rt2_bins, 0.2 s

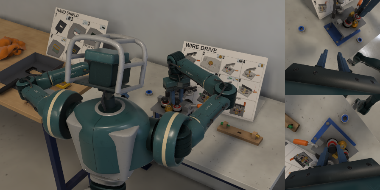R 517 -51 147, 1 1 -100, -69 73 0, 27. L 480 185 155, 30 -49 -82, -85 -53 1, 32. Base. Camera -995 -629 1268, 74 37 -56, 41 -91 -6

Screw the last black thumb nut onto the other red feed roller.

0 128 128 124 126 131 128 254 128 128 128 128 128 128 182 128 128 128
